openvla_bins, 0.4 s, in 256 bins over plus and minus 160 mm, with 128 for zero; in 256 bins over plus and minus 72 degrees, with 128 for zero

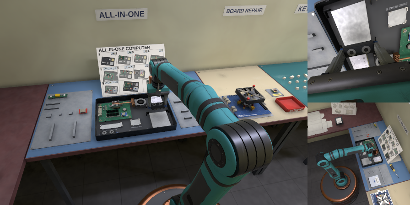R 20 5 1061, -2 76 65, -98 10 -15, 75. Camera 786, 3 -76 -65

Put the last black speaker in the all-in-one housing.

81 165 86 128 127 128 150
